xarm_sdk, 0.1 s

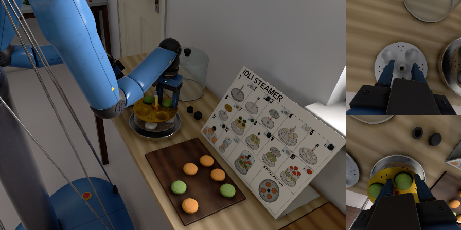R 443 0 93, 0 0 -100, 57 -82 0, 57. L 350 226 62, 50 0 -87, 0 -100 0, 46. Base. Camera 16 -785 744, 39 68 -63, 88 -47 5
right.set_servo_cartesian([442.7, -0.2, 93.4, 180.0, 0.1, 35.0])
right.set_gripper_position(512)
left.set_servo_cartesian([350.1, 225.9, 61.9, 180.0, -29.8, 0.1])
left.set_gripper_position(415)
base.move(0.0, 0.0, 0.0)

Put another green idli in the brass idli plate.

right.set_servo_cartesian([442.8, -2.1, 105.2, 179.9, 0.1, 35.0])
left.set_servo_cartesian([350.2, 225.9, 61.9, 180.0, -29.8, 0.1])
base.move(0.0, -0.1, 0.0)
